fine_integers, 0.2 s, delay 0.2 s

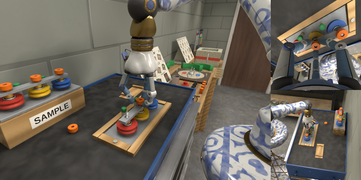R 427 57 76, 0 0 -100, -84 -54 0, 33, tips 0 -25 146, 21 12 147, -21 12 147. Base. Camera 236 433 295, 44 -80 -41, -87 -49 1
42742,5695,7586,-27532,15117,15,3317,0,-2482,14629,2145,1196,14690,-2112,1216,14681,0,0,0

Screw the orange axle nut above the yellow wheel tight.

42735,5754,7589,-27514,15147,4,2950,0,-2282,14729,1845,1096,14690,-1812,1016,14682,-2,-2,-1
